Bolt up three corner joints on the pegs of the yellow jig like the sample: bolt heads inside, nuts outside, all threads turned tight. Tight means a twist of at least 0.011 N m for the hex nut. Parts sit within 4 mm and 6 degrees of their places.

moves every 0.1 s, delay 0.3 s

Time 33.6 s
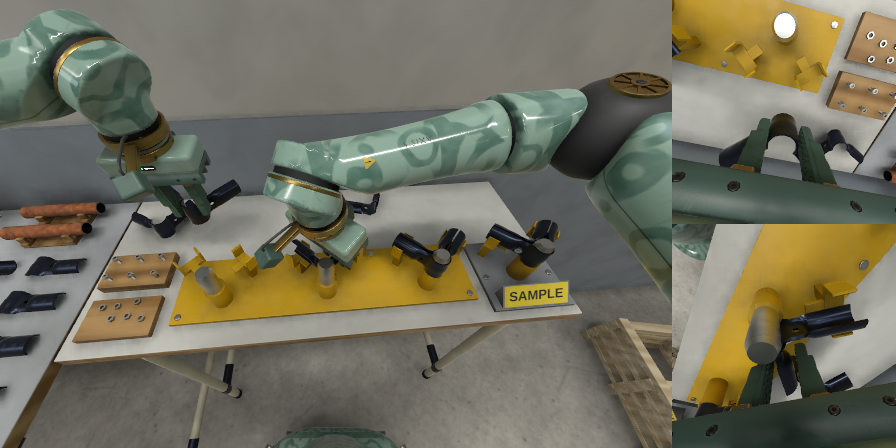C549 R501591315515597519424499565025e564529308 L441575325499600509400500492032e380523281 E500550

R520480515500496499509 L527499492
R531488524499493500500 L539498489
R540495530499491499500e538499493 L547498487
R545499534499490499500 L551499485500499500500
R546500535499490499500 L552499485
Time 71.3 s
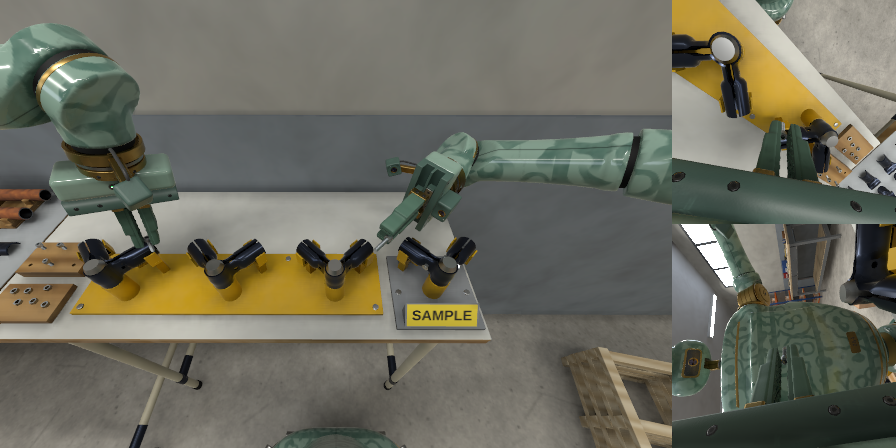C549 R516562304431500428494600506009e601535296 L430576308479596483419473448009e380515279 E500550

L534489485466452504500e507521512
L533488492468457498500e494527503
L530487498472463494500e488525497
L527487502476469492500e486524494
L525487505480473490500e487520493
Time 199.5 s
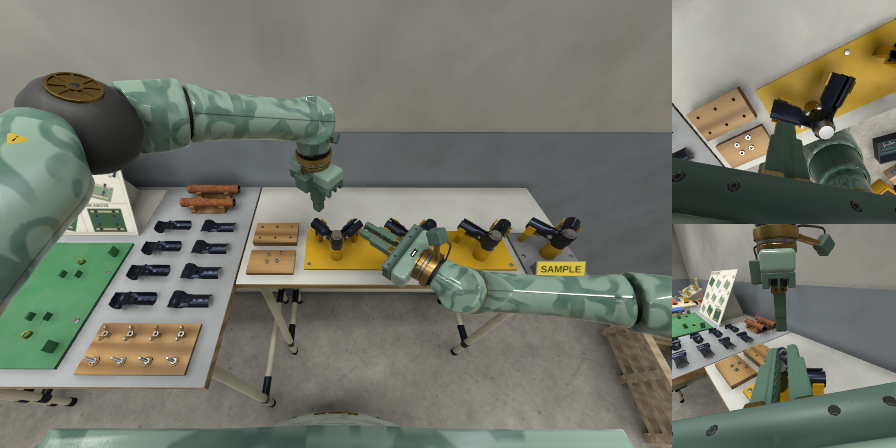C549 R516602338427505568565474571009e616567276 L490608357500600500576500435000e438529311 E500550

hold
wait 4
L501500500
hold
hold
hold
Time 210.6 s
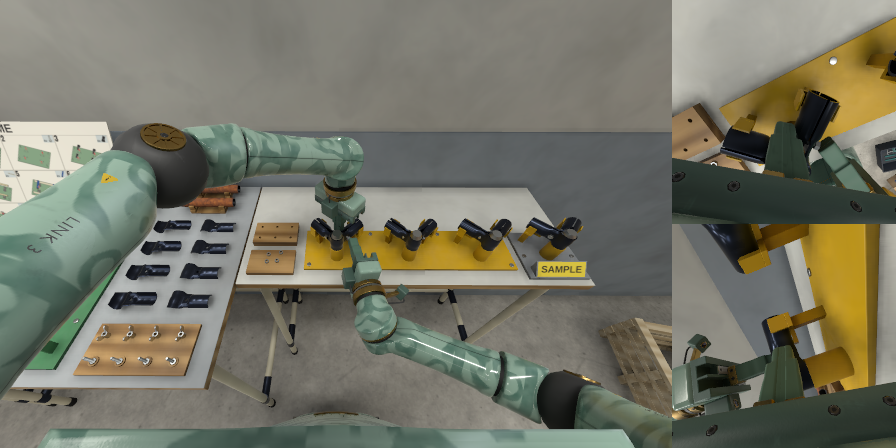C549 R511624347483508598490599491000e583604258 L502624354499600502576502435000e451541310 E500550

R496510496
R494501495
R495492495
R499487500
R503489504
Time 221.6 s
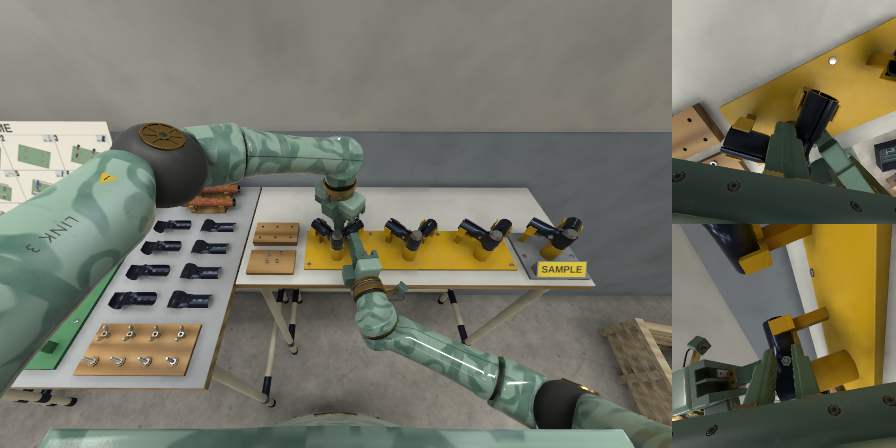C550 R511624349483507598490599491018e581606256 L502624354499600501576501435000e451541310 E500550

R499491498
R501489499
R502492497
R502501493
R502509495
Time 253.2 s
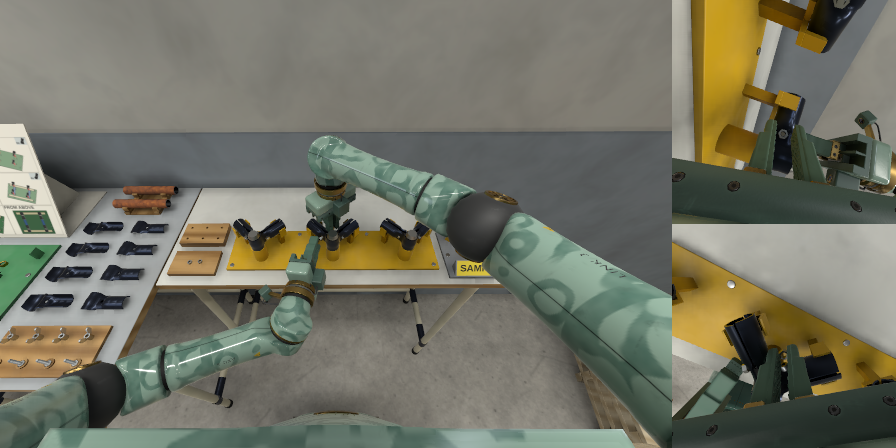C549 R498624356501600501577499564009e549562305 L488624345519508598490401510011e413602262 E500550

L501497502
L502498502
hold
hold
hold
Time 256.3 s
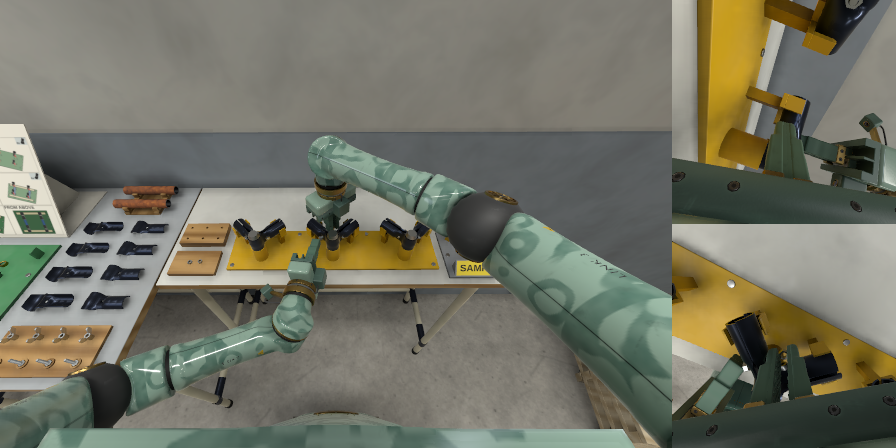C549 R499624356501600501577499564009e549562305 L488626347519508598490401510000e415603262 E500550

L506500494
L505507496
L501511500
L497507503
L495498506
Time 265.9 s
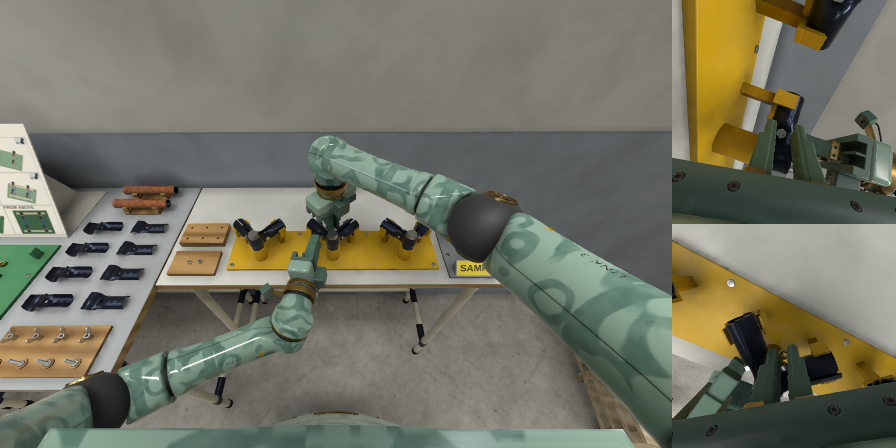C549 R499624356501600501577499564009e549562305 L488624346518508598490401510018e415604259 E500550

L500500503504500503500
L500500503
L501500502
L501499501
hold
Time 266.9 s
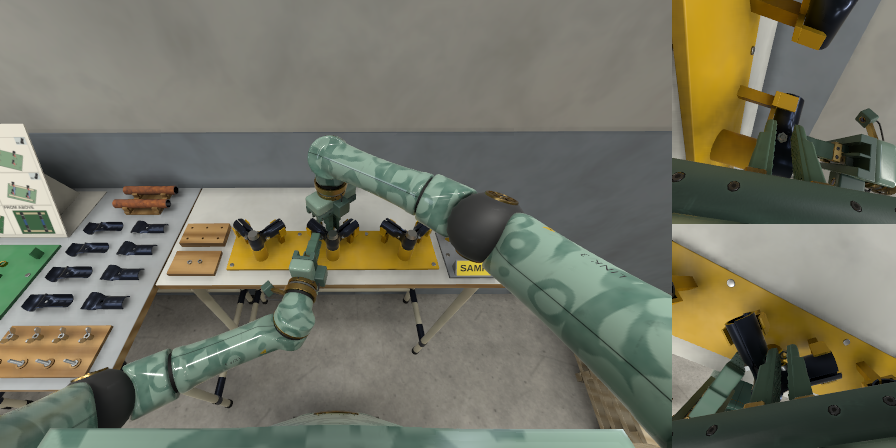C549 R499624356501600501577499564009e549562305 L489624348518505598493400507016e416604260 E500550

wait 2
L500499499501500501500
L500499499505500505500
L500499499509500509500
L499498499511501510500
L499499499510501510500
L499499499506500507500
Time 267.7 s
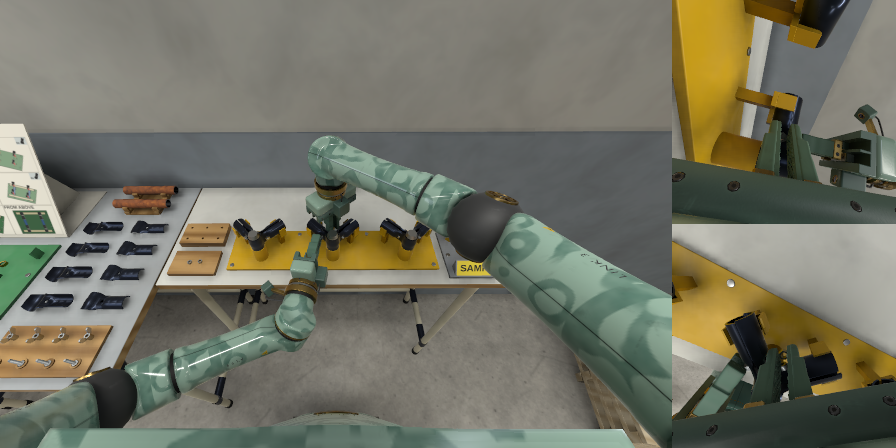C549 R499624356501600501577498564009e549562305 L489624348517501598498400502009e417604260 E500550

hold
hold
hold
hold
L499500499
hold
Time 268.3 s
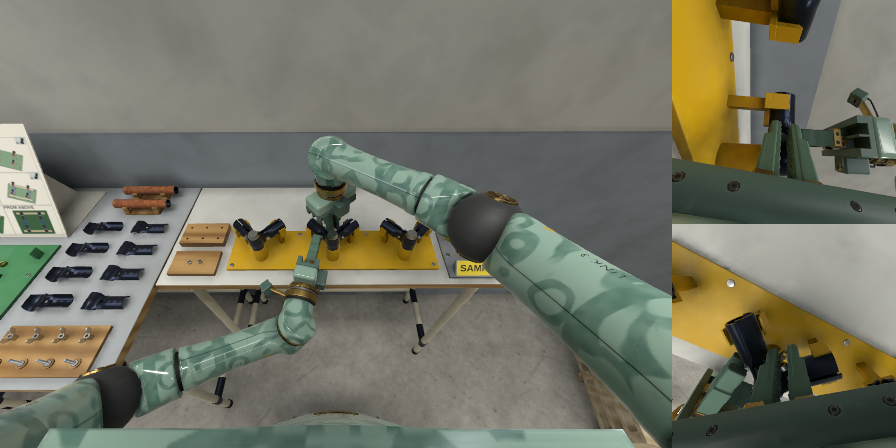C549 R499624356501600501577499564009e549562305 L489624348518492598510401490009e418604261 E500550

hold
L499500499500500500510
L499500499500500500509
hold
hold
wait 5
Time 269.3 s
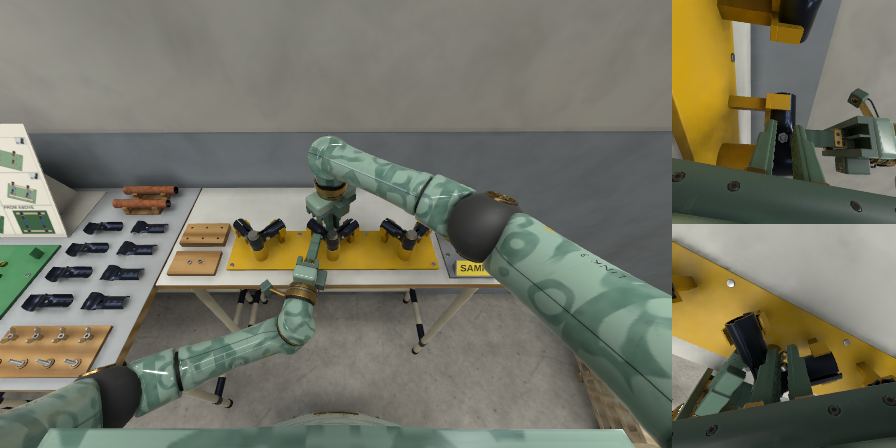C549 R499624356501600501577499564009e549562305 L489624348519492598510401490018e418604261 E500550

hold
hold
L500499499
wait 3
R496497499 L498499495
R497494501 L498497490
R499485503 L497490484e491499494
R501475504500500501500 L496482481500500501500e485497493
R503467504503500501500 L495473484499503504500
R504465502507499503500 L495468490496508510482
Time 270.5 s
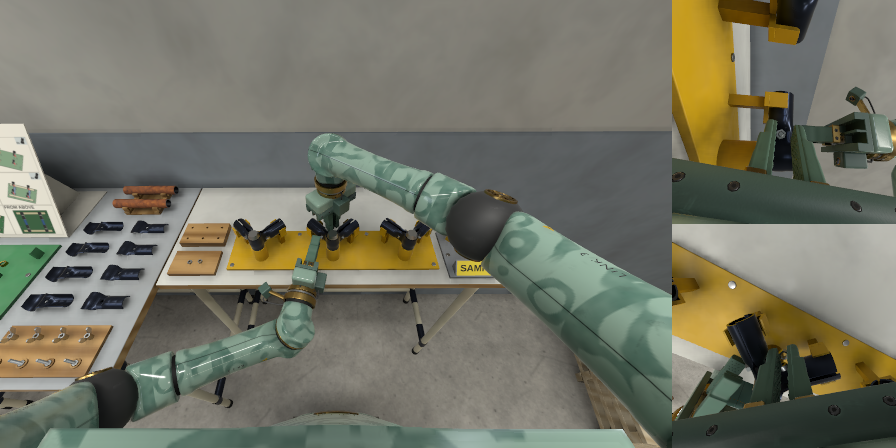C549 R498622357501600500577499564009e548561305 L488623345518492598510401490018e417604260 E500550

R504472502515498507500 L492471500492517520500
R503484500523497512500 L489478508488524528500e444445534
R503490498526498517500 L486483511487526531500e447430542
R503491496526500521500 L485485510487526531500e458424539
R504492495525499520500 L485487508487524528500e471430529
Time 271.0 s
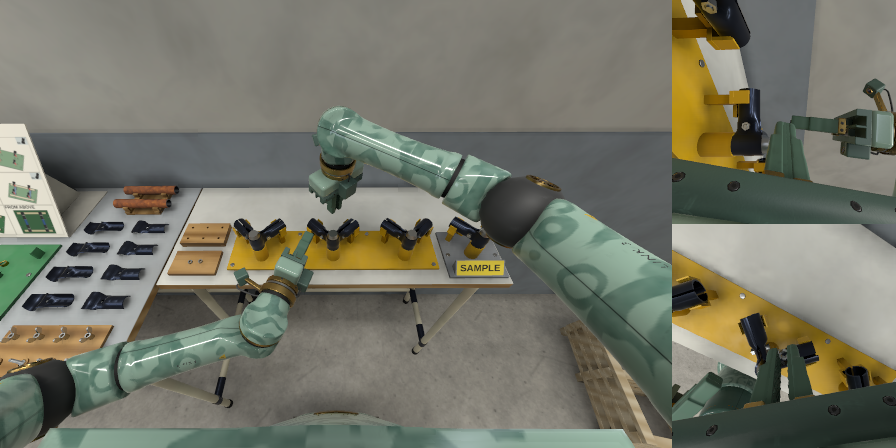C549 R500607359493598517576494565009e560557307 L485610341536507593530405496000e401597262 E500550

R504492494525498517500 L485487508488522526500e482437523
R504492494524497515500 L486488508489521525500e492438524
R506493494525496508500 L489490508489522525500e504432529
R508494494526497501500 L492492509488522526500e517429533
R509495494527498495500 L499497512488522528500e533436537
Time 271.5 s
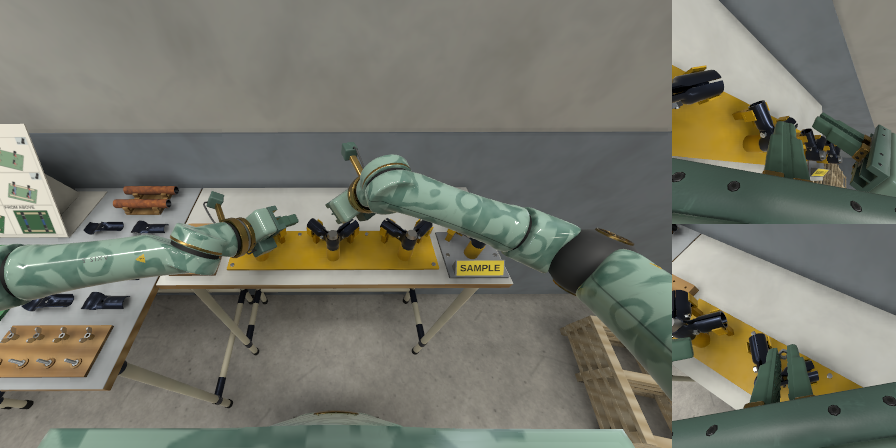C549 R502602357463572558577488563009e586571297 L477603345556551565573432491000e382561280 E500550

R510495493530499491500 L510506515487524531500e555452544
R511495492532500488500 L520512517486526533500
R513496490534501486500 L526514516485528534500
R513497489535501485500 L526512513486527532500
R512497487536500486500 L521509510489521525500
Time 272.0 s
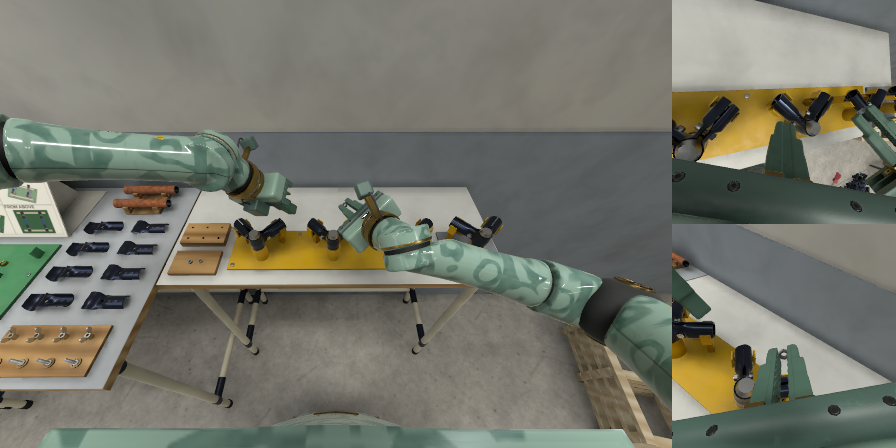C549 R507599353462538585571453552009e595582284 L477603351539588527589471465000e395529297 E500550

R510499485533496489500 L513506507493514517500
R507503484523490494500 L505503502497506508500
R506507484510484499500e523484497 L501500500
R505510484496478504500e528474500
R505512485487477506500 L500500500
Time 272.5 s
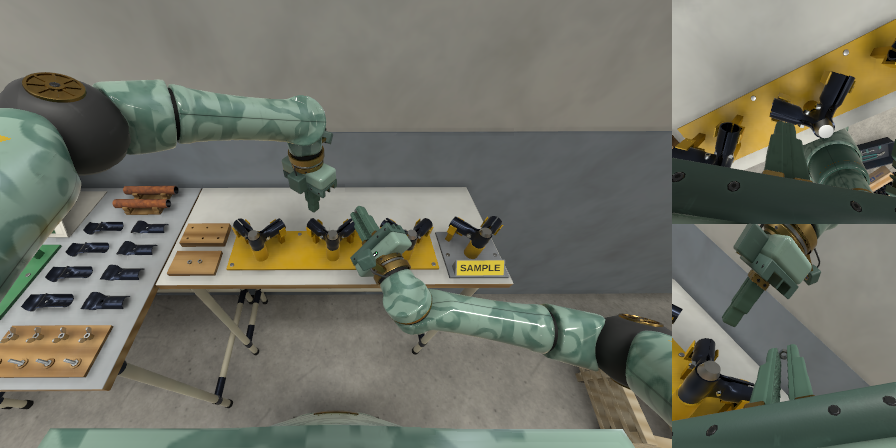C549 R512598346463490592555417513009e599588273 L488608357501600500576499435000e434529311 E500550

R505511488485481505500
R504507492488488503500
R501503497493494501500
hold
R500500500
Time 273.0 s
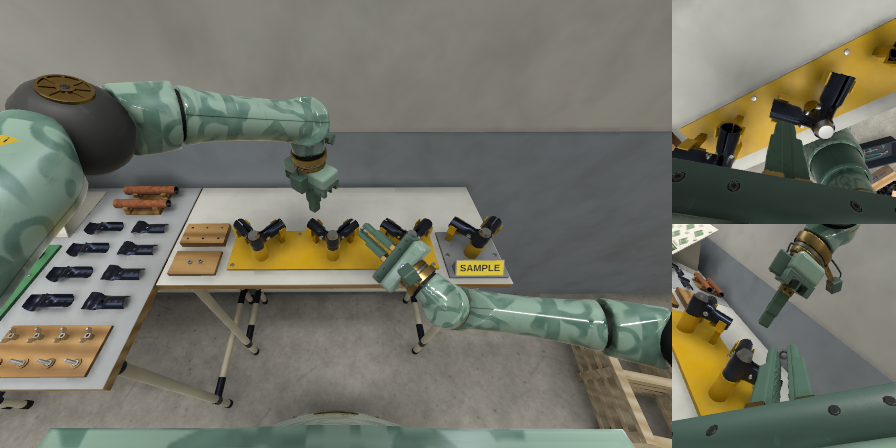C549 R515603339434496575552425541009e612578272 L488608357500600500576500436000e435530311 E500550

hold
hold
R497512503500499501500 L508505499
R494526507499498501500 L516512499
R493539509498498500500 L523521499
R492543510497498500500 L524526499500500501500
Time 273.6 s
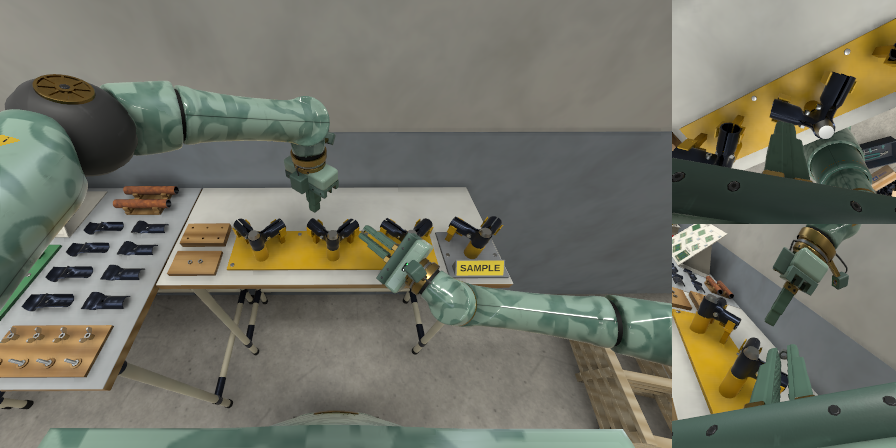C549 R516603339432498573551427546009e614575271 L488608357500600500576500436000e435530311 E500550

R493533507 L516527498
R495519505 L507524498e512514498
R498508502 L502517498
R499502500 L502510497
L502504497
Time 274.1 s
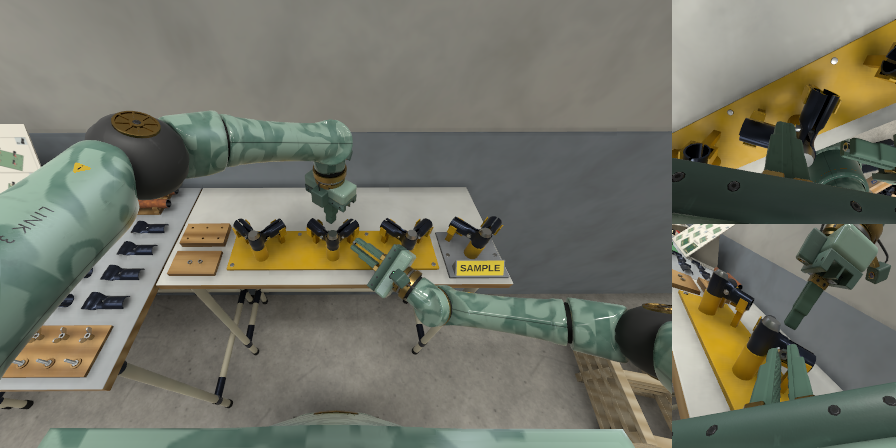C549 R512621343429499571551429549009e604583274 L497619356499600499576500436000e447539311 E500550

L501501497
hold
hold
L501499499
hold
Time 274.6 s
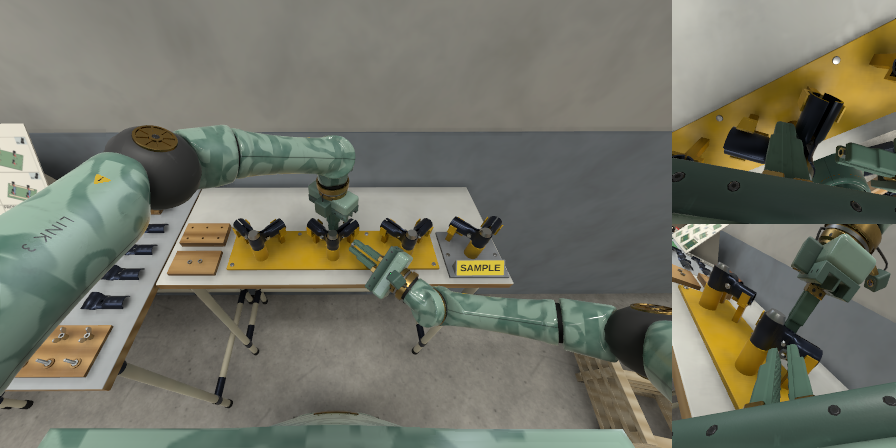C549 R511623344429499571550429550009e603584275 L499625355499600500577500436000e448542311 E500550

hold
hold
L501499498
L502500497
L503500496
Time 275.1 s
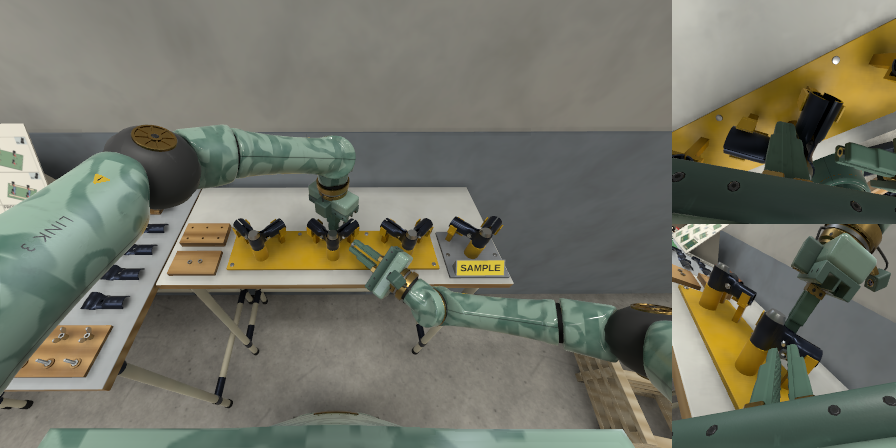C549 R511623344429499571550429550009e603584275 L499624355499600500577500436000e448542311 E500550

hold
L503500496
hold
hold
hold
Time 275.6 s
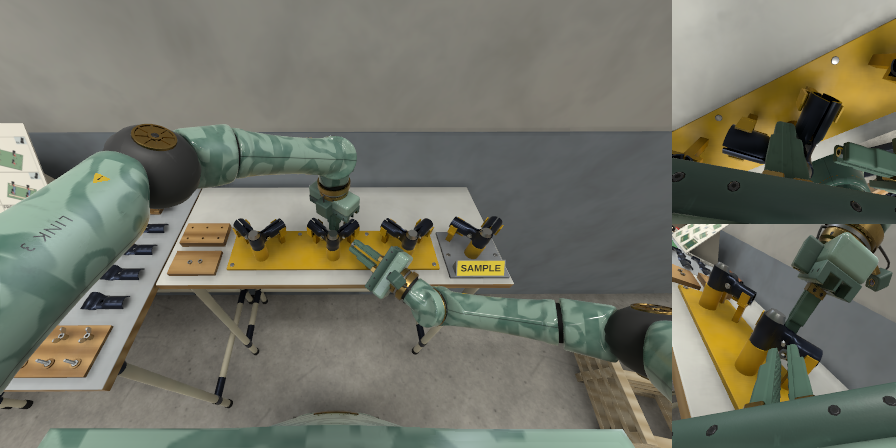C549 R512623344429500571550429550009e603584275 L499624354499600501577501436000e449541310 E500550

R498500501e497498504 L502500495
R495500503 L503500495
R493499505
R493499506
R495499505
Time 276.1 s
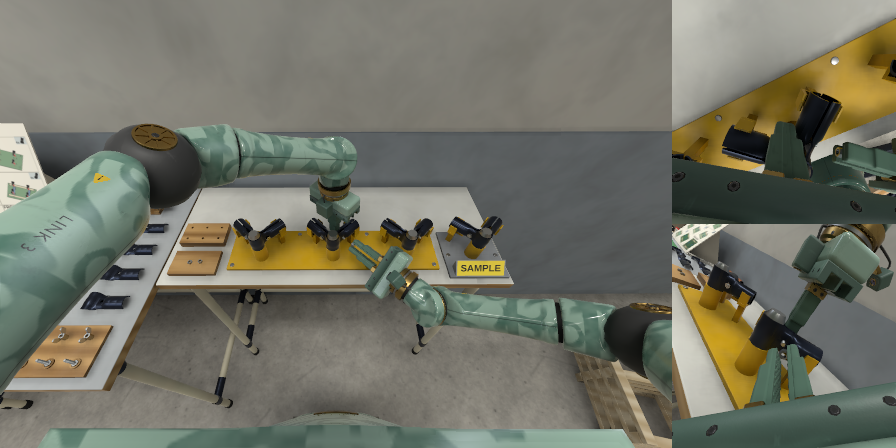C549 R511623344429500571550429550009e603584275 L499625355499600501577501436000e449541310 E500550

R497499502
hold
R500499499
hold
hold
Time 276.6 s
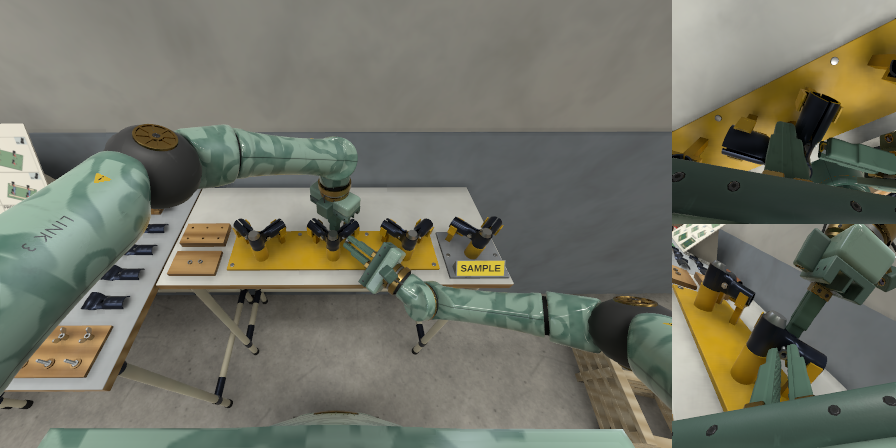C550 R508624347429499571550429550009e599584277 L500625354499600501577501436000e449541310 E500550

hold
hold
R500498497
hold
R501499498
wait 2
R499500501
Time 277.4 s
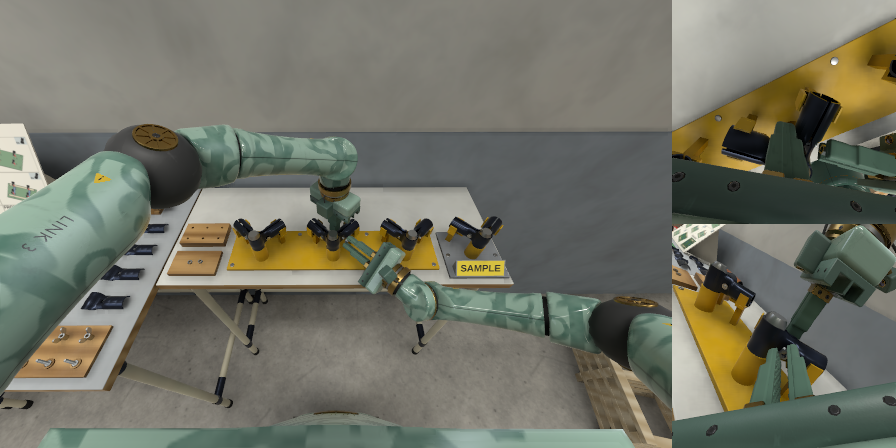C550 R508623347429500571550429550009e600584277 L500625354499600501577501436000e449541310 E500550

R497500502
R497500502
R499499501
R499499500
R499499500
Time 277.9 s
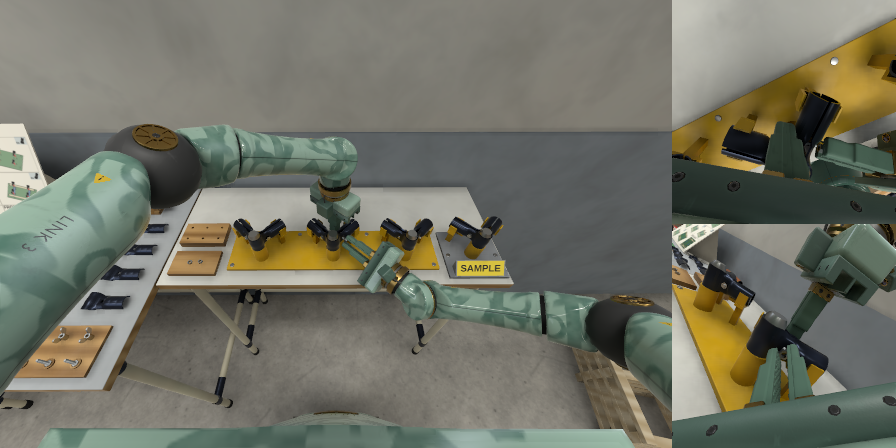C550 R507624347429499571550429550009e599585278 L500625354499600501577501436000e449541310 E500550

hold
L503500494
R500499499
hold
L502500495
hold
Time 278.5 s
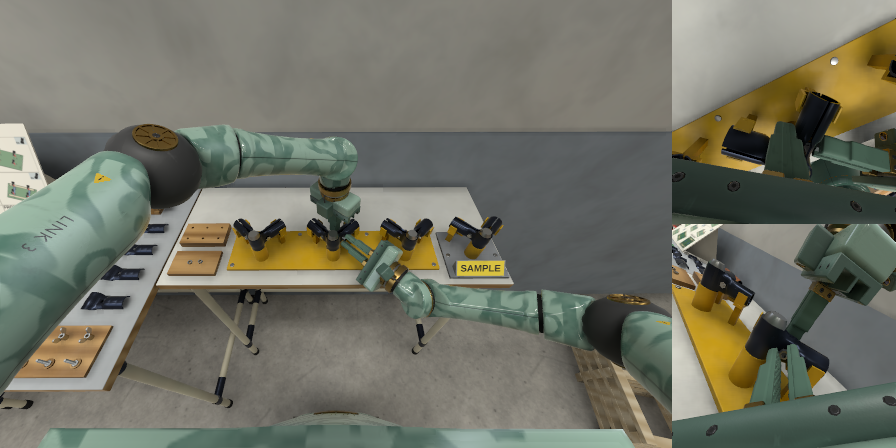C550 R507624348429500571550429550009e598585278 L500625354499600501577501436000e449541310 E500550

R500499498497500503500 L502500494
R500499499484500515500
R499499499470500529500
R499499499463500536500
R498499499462500537500
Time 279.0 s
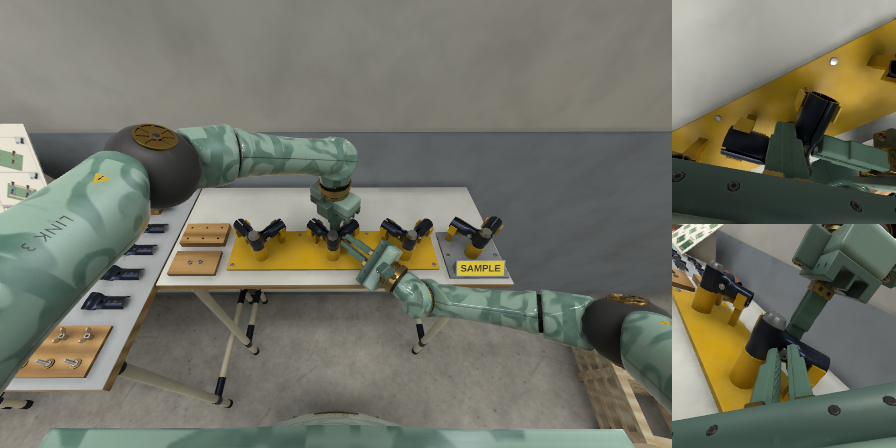C550 R507624348430500571553434553009e598585278 L500625354499600501577501436000e449541310 E500550

R498499499462500537500
R498498499462500537500
R499498499462499537500
R499498499465499535500
R498498499478500522500
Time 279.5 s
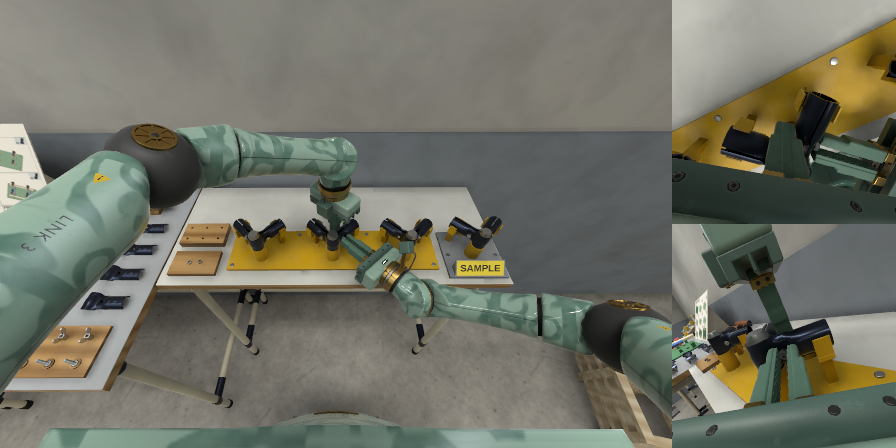C550 R506624348430500571569524568009e598586277 L499625354499600501577502436000e449541310 E500550

hold
R498498499499500502500
hold
hold
R500498498
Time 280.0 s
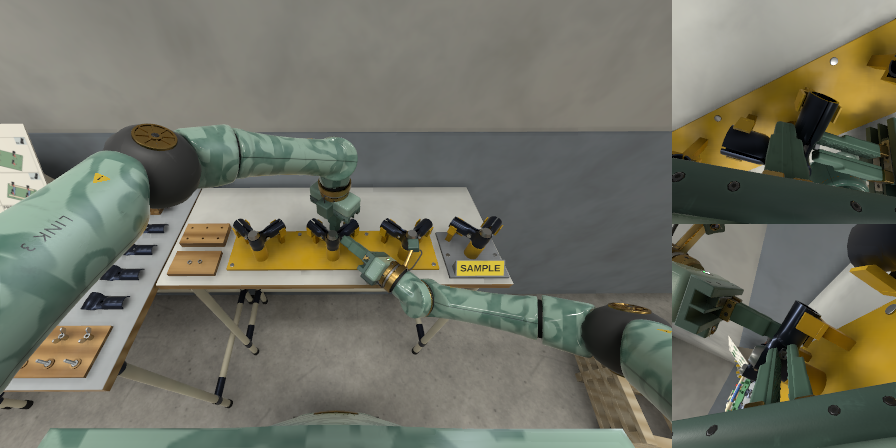C550 R506624348430500571548573548009e598587276 L500625354499600501577502436000e449541310 E500550

R500498497
hold
hold
R500498497
L503500494
hold
hold
R500498497501499500510
R500498497501499500509
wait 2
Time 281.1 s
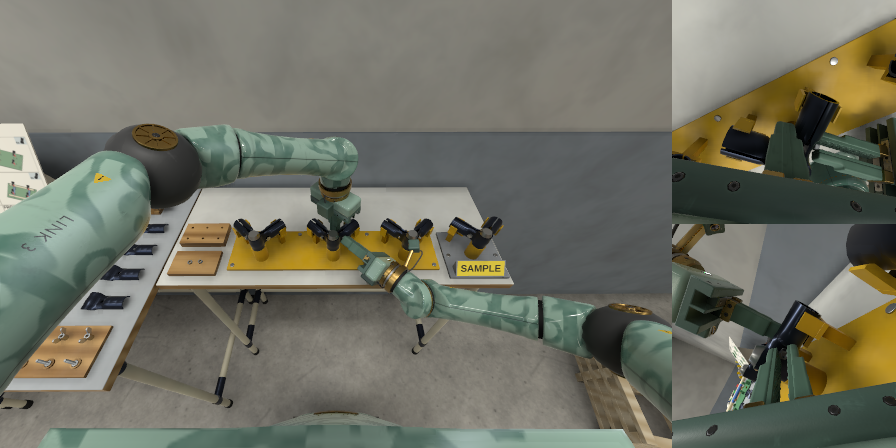C550 R507624348430500571548574548009e598587276 L500625354499600501577501436000e449541310 E500550

R502499498500501500500
R504498496499502501500
R505496495495507508500
R505493496488516520500 L502500494
R506493497481524529500
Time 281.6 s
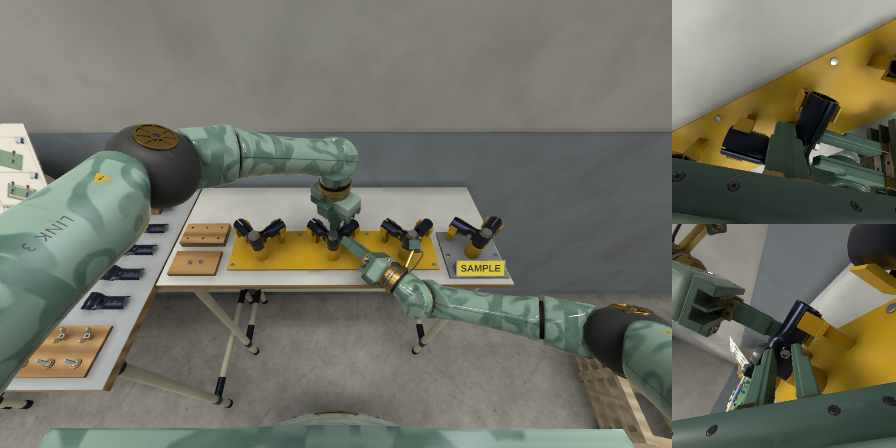C550 R507624348430500571548574548018e598587276 L500625354499600501577502436000e449541310 E500550

R506494497477529535500
R506497498477529535500e468531467
R505501499481526530500e466525474
R502503500486519522500
R498505501493509511500
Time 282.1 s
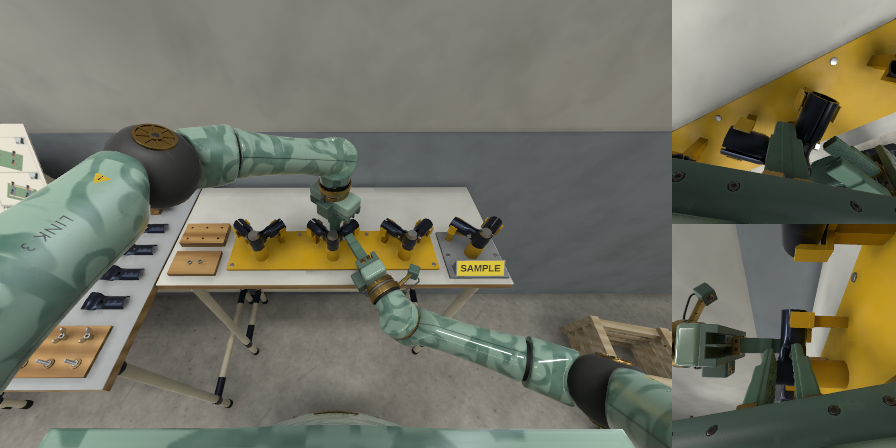C550 R510622346462499592517598508018e593598263 L500625354499600501577502436000e449541310 E500550

R497503501498503503500
R499501500
hold
hold
R500502498501500501482
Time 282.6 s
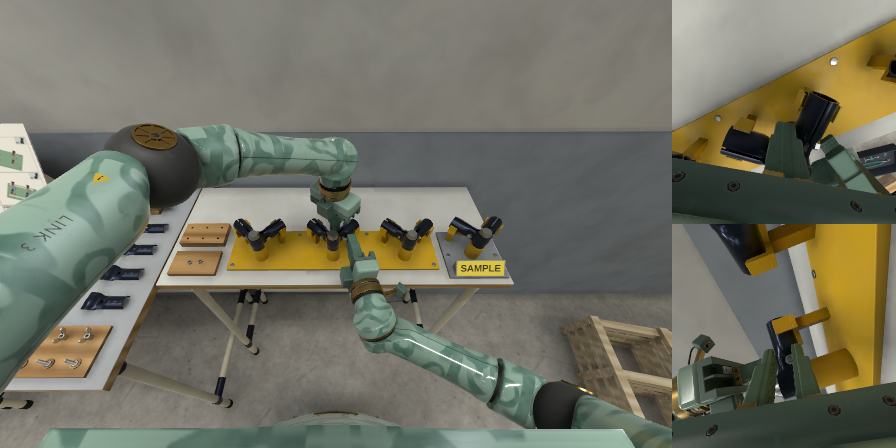C550 R510624347482508598491599490018e581606255 L500625354499600501577501436000e449541310 E500550

R501505497
R501505498500500500500
R500503500
R498501502
R497500502
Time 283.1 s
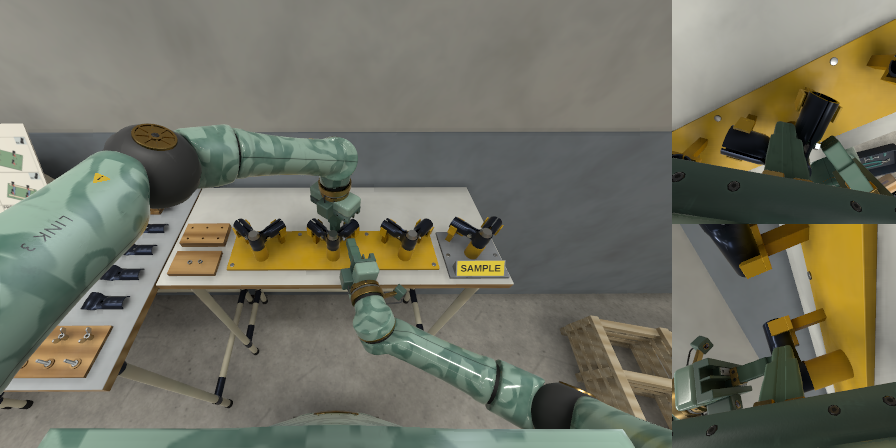C550 R510625347482507598490599491000e580606255 L500625354499600501577501436000e449541310 E500550

hold
hold
R498498499
R497495497
R497491497
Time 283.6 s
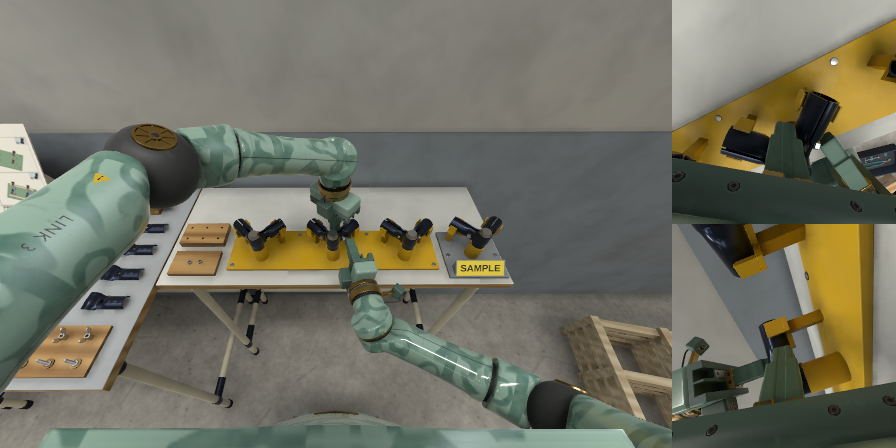C549 R509626348482507598491599491000e579606256 L500625354499600501577502436000e449541310 E500550

R501489501
R504492505
R504502505
R502508502
R498510498 L503500494
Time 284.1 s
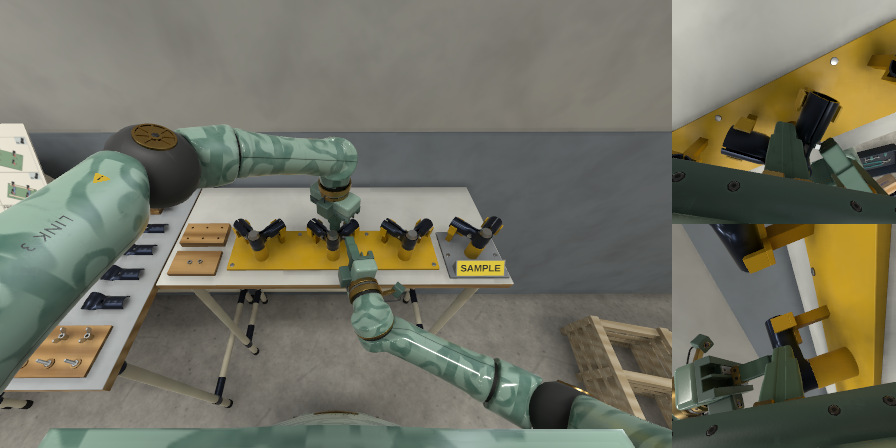C549 R509623348482508598491599491000e579606256 L500625354499600501577502436000e449541310 E500550

R495505495
R494497494
R496490497
R500486502
R503491505
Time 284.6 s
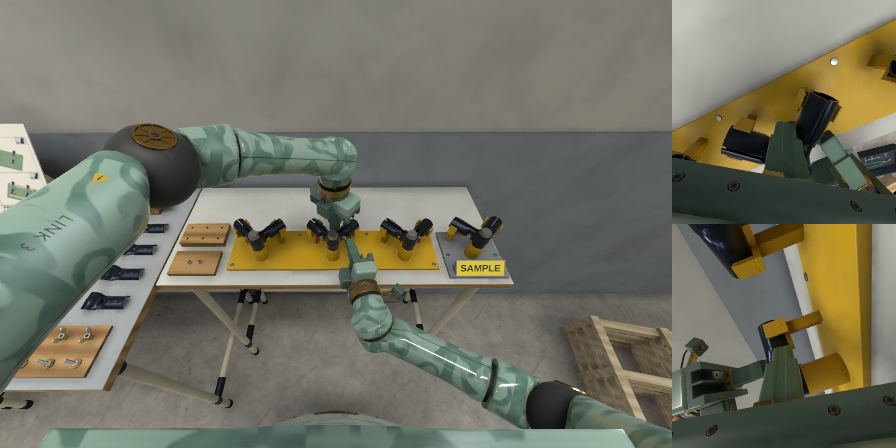C550 R509626348483507598491599491000e578607256 L500625354499600501577502436000e449541310 E500550

R504501505
R502508503 L503500495
R498510498
R494505494
R494496494
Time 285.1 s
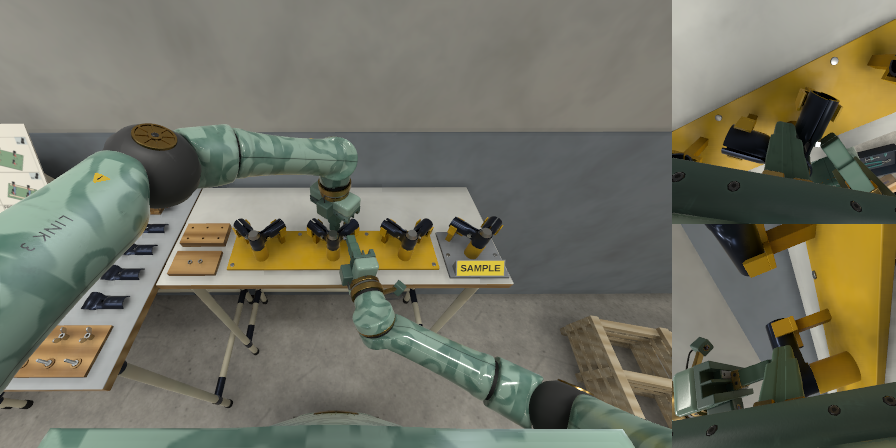C549 R510625349482507598491599491000e579606256 L499624355499600501577502436000e449541310 E500550

R497490497
R501487502
R504492505
R504501506
R502508503
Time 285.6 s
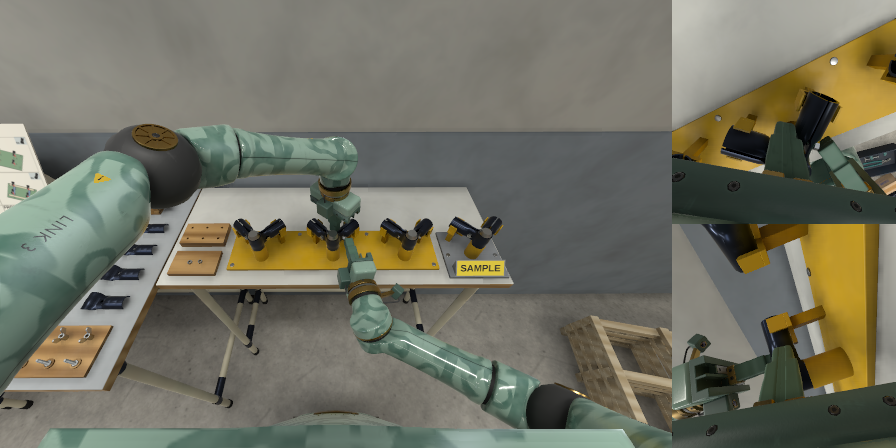C549 R509624347482508598491599490000e578607255 L500625355499600501577502436000e449541310 E500550

R497510498
R494505494
R494496494
R497489497
R500486502
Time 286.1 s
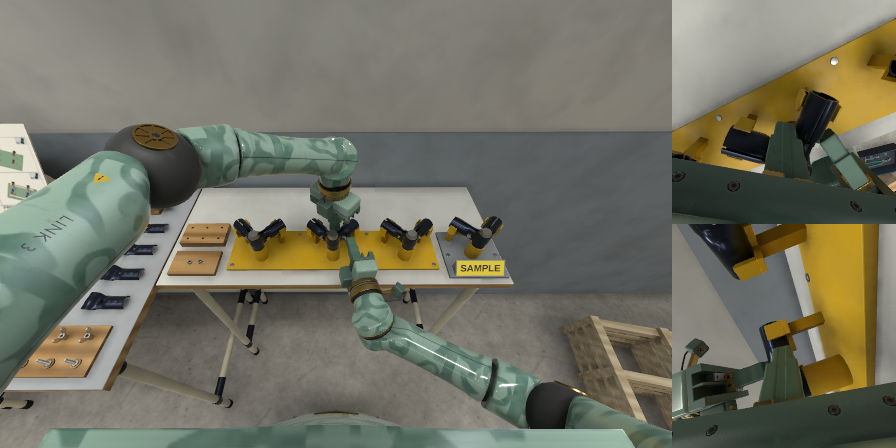C549 R509627348482507598491599491000e578607255 L499624355499600501577502436000e449541310 E500550

R503492505
R504501506
R502508503
R498510499
R495505495
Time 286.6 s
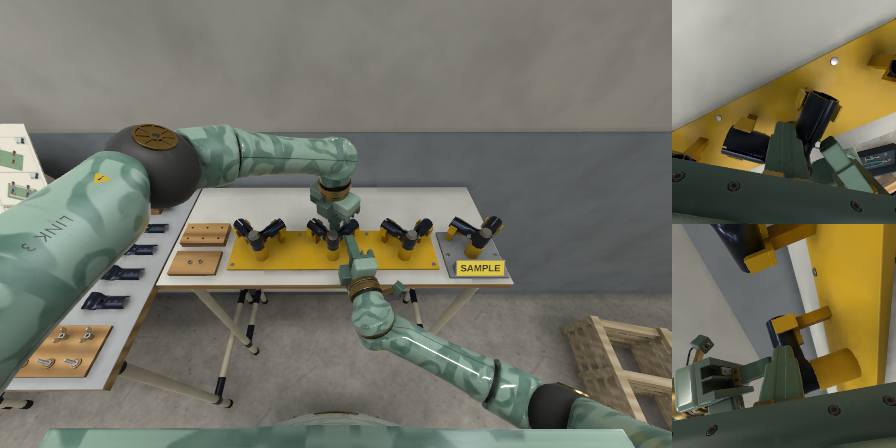C549 R509624348482508598491599491000e579607255 L499624355499600501577502436000e449541310 E500550

R494495494
R496489497
R501487502
R504492505
R504501505
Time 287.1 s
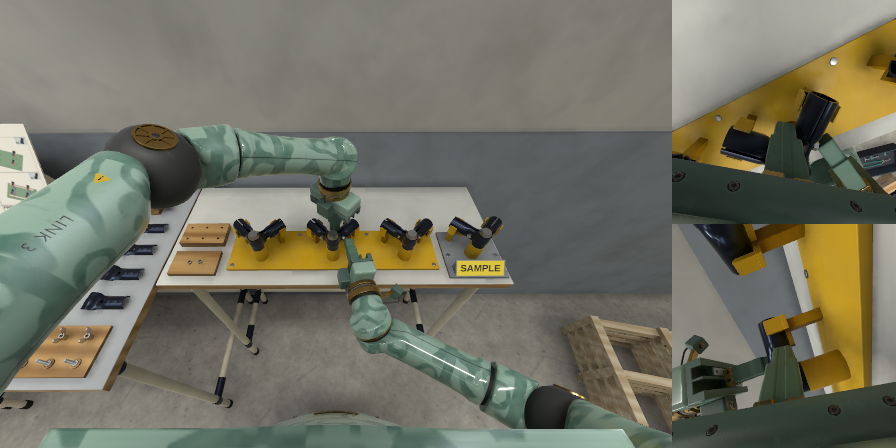C550 R508625347482508598491599491000e578607254 L500625354499600501577502436000e449541310 E500550

R502508503
R498510498
R494505494
R494495494
R496489497
